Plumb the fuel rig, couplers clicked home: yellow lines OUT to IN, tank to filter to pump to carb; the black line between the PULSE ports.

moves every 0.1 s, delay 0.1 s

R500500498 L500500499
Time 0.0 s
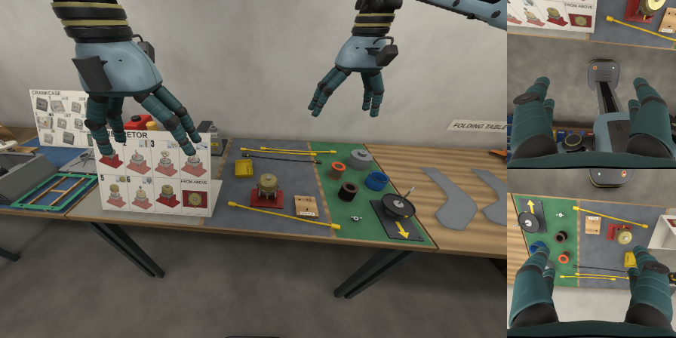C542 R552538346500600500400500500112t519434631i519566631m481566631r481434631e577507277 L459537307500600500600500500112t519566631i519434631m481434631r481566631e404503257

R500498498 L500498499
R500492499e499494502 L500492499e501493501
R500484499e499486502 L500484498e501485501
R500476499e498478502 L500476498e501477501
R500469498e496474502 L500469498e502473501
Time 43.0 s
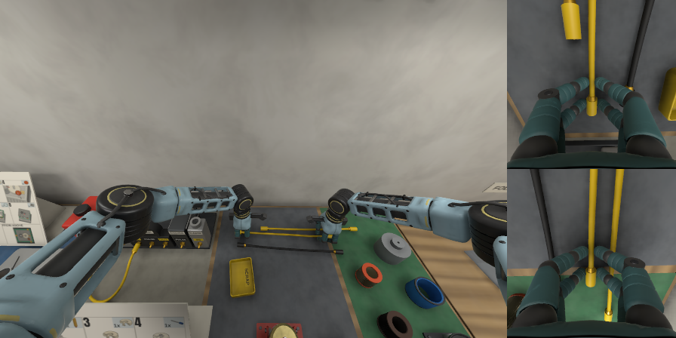C542 R571664333499600500502500600006t519489631i519511632m481515632r481484632e605564281 L490664336500600500496500400006t519511631i519489632m481485631r481516632e435573296

Rt500506500i500493500 Lt500494500i500506500
Rt500505499i500494499 Lt500496498i500504498m500502499r500498499
Rt500519490i500473484m500475488r500525488 Lt500480489i500529483m500527487r500473487
Rt500533477i500455461m500456468r500545468 Lt500466476i500546460m500545466r500455467
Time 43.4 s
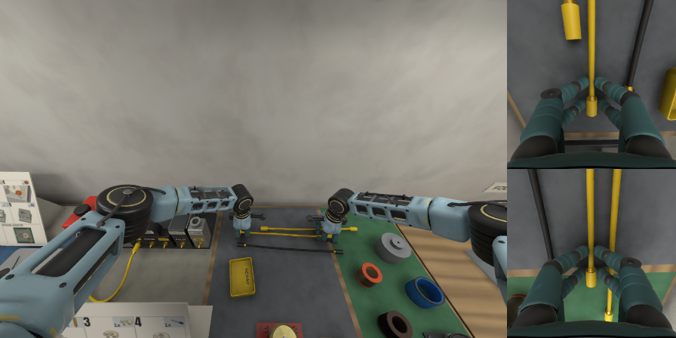C542 R571664333499600500503500600004t519490633i519510633m481515631r481484631e605564281 L490664337501600500496500400005t519510632i519490633m481485631r481516631e435573296

Rt500541464i500448439m500449448r500551448 Lt500459465i500552440m500551448r500449448
hold
hold
R499496499 L499496498i500551441
R498491499 L499492498500501500500
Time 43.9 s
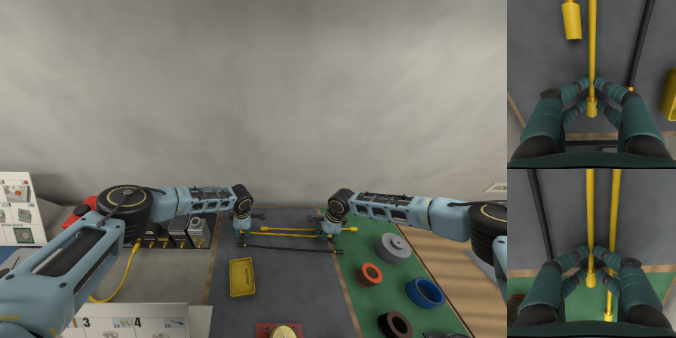C542 R571664333499600500503500600003t519490632i519509632m481511630r481487630e605564281 L490664336501600500497500400003t519510632i519491632m481488630r481513630e435573296

R493481498501498500500 L496482497500503500500
R486472496501495500500 L494472496501506499500
R476462493501490500500e501481502 L489462494501511499500
R467455491501486500500 L485455491501515499500
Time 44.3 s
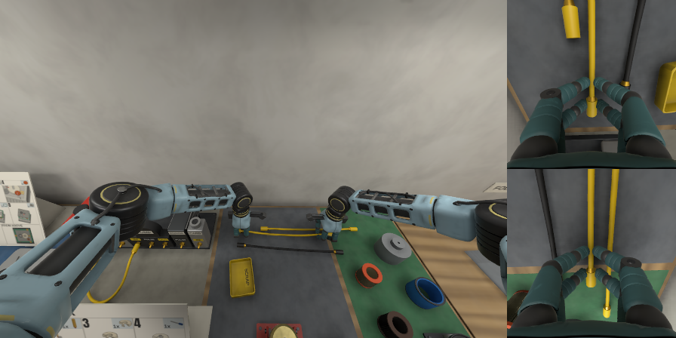C542 R569660333499600500501500600003t519490632i519509632m481511630r481487630e606562280 L489660336501600500494500400003t519510632i519491632m481488630r481513630e432571296

R458451489501482500500 L480451489501519500500e468470497
R453450487501480500500 L477450488501522500500e468470495
R449450486501479500500 L476450487501524500500e467469492
R448451486501478500500 L475451486500524500500
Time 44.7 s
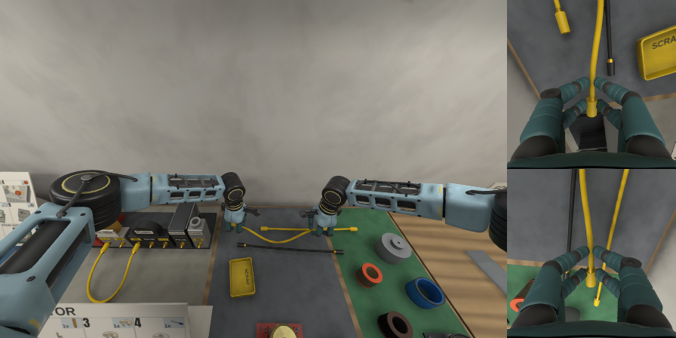C542 R558646330498600502484498599003t519490632i519509632m481511630r481487630e606555281 L484646333502600502475502403003t519510632i519491632m481488630r481513630e422562295

R447451486501478500500 L475451486500524500500
R448451487500478500500 L475451486500524500500
R448451487500478501500 L474451487500524499500
R449452487500478501500 L474452487500524499500
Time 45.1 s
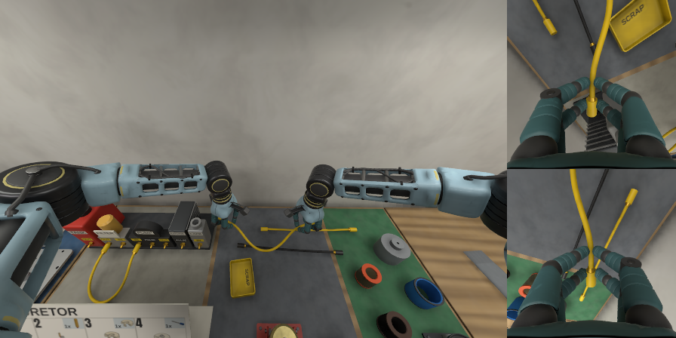C542 R541631326498600503460497592003t519490632i519509632m481511630r481487630e602549284 L476631329502600502451503413003t519510632i519491632m481488630r481513630e411554291

R453456487501480501500 L476456488500522500500
R458462488501482501500 L479461489500520500500e479484484
R468470491501486501500 L484470492500515500500e486487488
R479480494500491501500 L490478494500511500500
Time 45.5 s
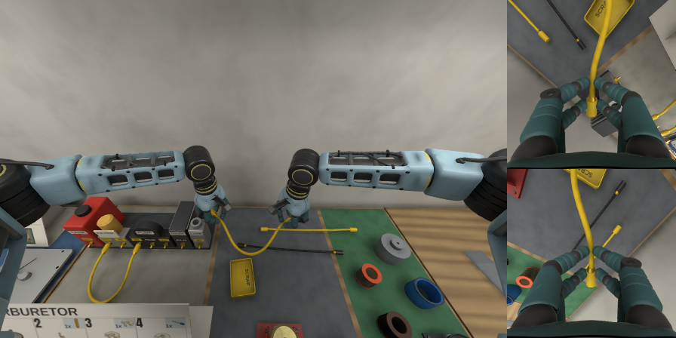C542 R526616322497600503441496580003t519490632i519509632m481511630r481487630e595543288 L469617326504600502431504428003t519510632i519491632m481488630r481513630e402549285

R489488497500495500500 L495487496
hold
hold
hold
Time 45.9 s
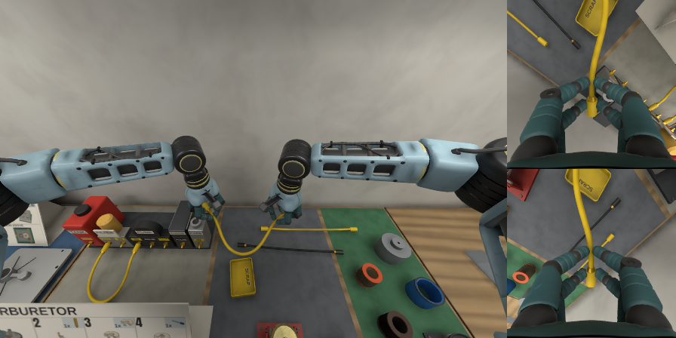C542 R521611321497600503434496575003t519490632i519509632m481511630r481487630e592541290 L466611324504600502425505435003t519510632i519491632m481488630r481513630e399546283

hold
hold
hold
R502500498 L501500499
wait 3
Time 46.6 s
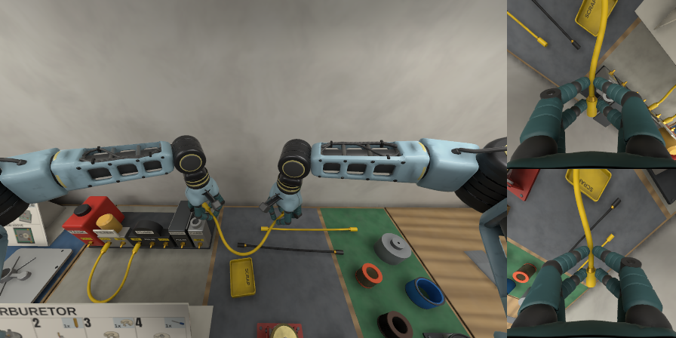C542 R521611321497600503434496575003t519490632i519509632m481511630r481487630e592541290 L466611324504600502424504435003t519510632i519491632m481488630r481513630e399545283

hold
B500501501
B497509510
B491522525
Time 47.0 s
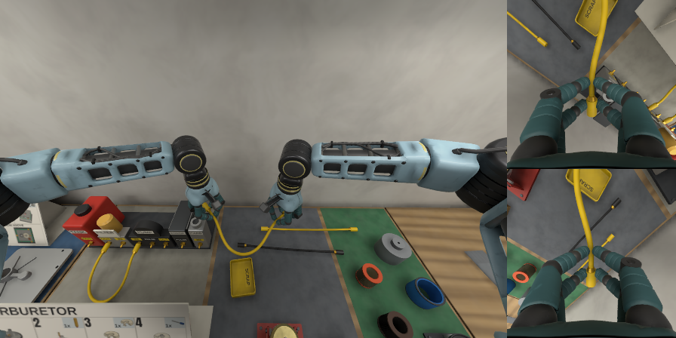C542 R521611320496600503434496575003t519490632i519509632m481511630r481487630e592541289 L466611324504600502424504435003t519510632i519491632m481488630r481513630e399546283

R496499498500500500500 B487531536
B488530535
B493519522
hold
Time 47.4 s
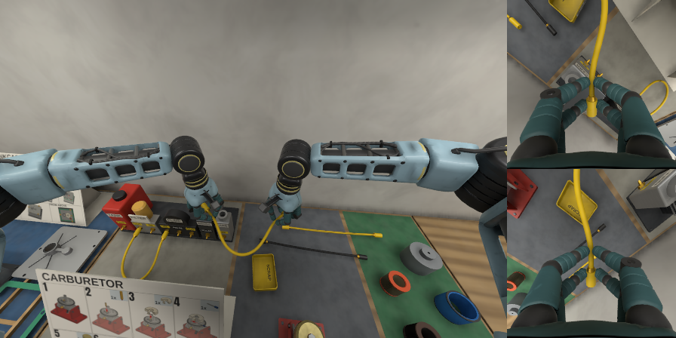C542 R521610320497600503434496575003t519490632i519509632m481511630r481487630e596541290 L466611324505600502425505435003t519510632i519491632m481488630r481513630e403546284

hold
hold
hold
hold
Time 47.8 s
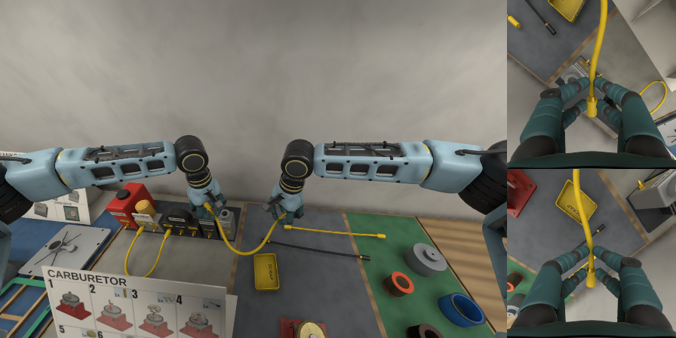C543 R521611321495600502434495575002t519490632i519509632m481511630r481487630e590541288 L466611324503600502424504435003t519510632i519491632m481488630r481513630e397545283

R490497496
hold
hold
hold
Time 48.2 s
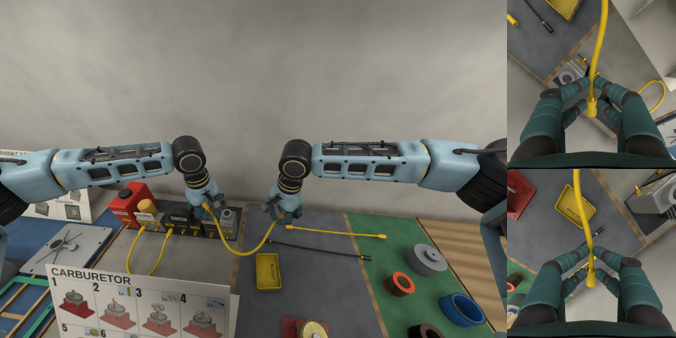C542 R521610321497600503434496575002t519490632i519509632m481511630r481487630e594541290 L467611324505600502424505435003t519510632i519491632m481488630r481513630e401546283

hold
hold
hold
hold
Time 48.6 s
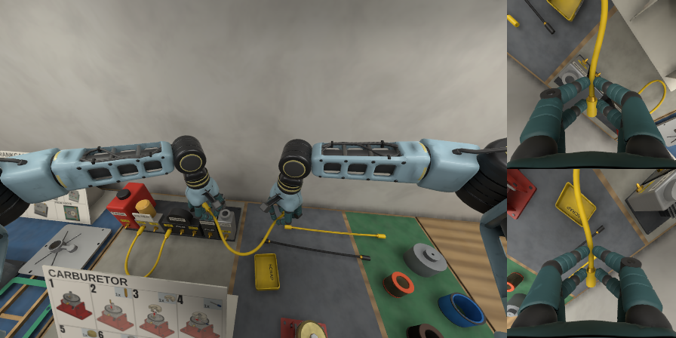C542 R521611321496600502434496575002t519490632i519509632m481511630r481487630e592541289 L466611324504600502424504435003t519510632i519491632m481488630r481513630e399546283

hold
hold
R496501498500498500500 L499501498500502500500
R489503496500496500500 L495503496500504500500
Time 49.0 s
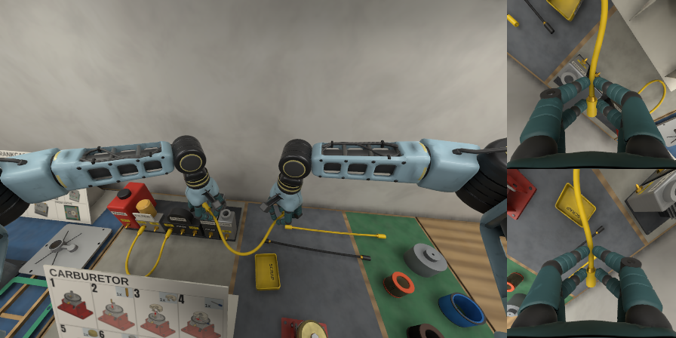C542 R521611321496600502434496575002t519490632i519509632m481511630r481487630e592541289 L466611324504600502424504435003t519510632i519491632m481488630r481513630e399546283

R477506493500492500500 L488506494500509500500
R464510491501488501500 L482510491501513499500
R452514489501484501500 L475514489501518499500
R443517487501480501500e453510518 L471517487501521499500
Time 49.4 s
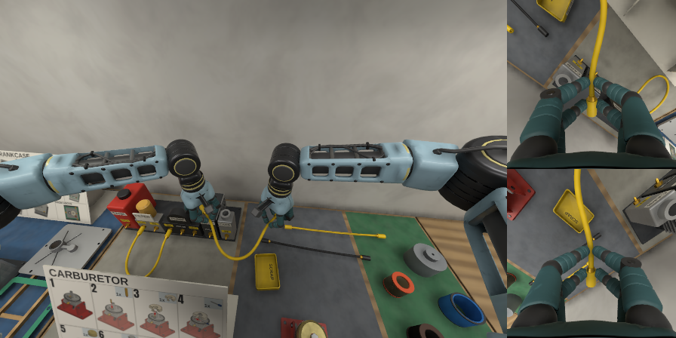C542 R515613319496600502429496570002t519490632i519509632m481511630r481487630e587542292 L463613323505600502420505441003t519510632i519491632m481488630r481513630e396547281

R438519486501478501500e447512517 L469519487500523499500
R438521485501477502500e445515514 L468521487500524499500
R442527486501477502500e448518510 L470527487500525499500
R448534487501477502500 L473534488500525499500
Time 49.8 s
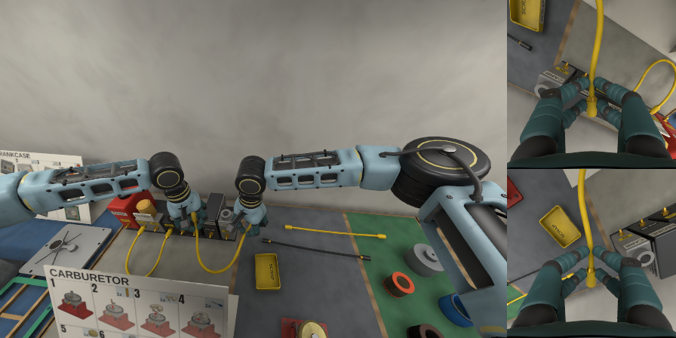C542 R497619316495600502415495552002t519490632i519509632m481511630r481487630e572546297 L454619319507600501408507462003t519510632i519491632m481488630r481513630e390550274

R455543489501477502500 L477544489500525499500
R462551491501478502500 L479551492500524499500
R470556492500479502500 L482557493500523499500
R476558493500481502500 L485558494500520499500e502516502
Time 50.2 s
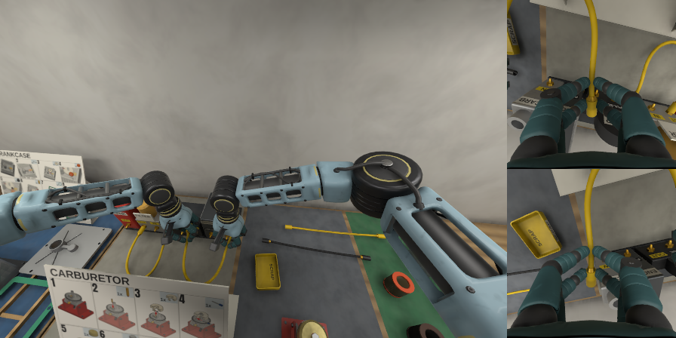C542 R481631312493600500405494530002t519490632i519509632m481511630r481487630e557554299 L446632316508600499401508489003t519510632i519491632m481488630r481513630e386555269

R483553495501485502500e474532494 L489553495500516500500
R488545496501489502500e481527493 L493545496501511500500
R494533498e486518495 L496532497501507500500
R498522498e493514496 L498521497
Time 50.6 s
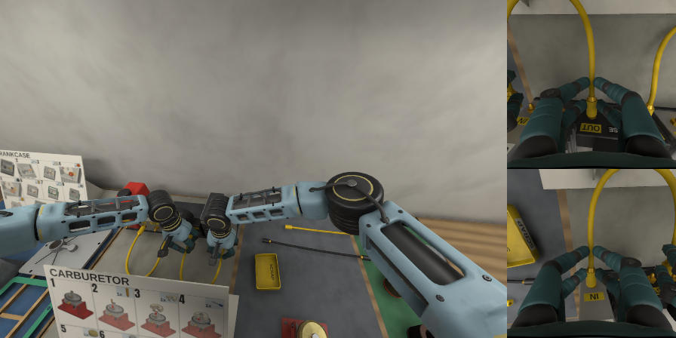C542 R474650310492600499401492511002t519490632i519509632m481511630r481487630e549565297 L442651315509600497401509509003t519510632i519491632m481488630r481513630e387560270

R501512499e496508498 L500511498
R501505499
hold
hold
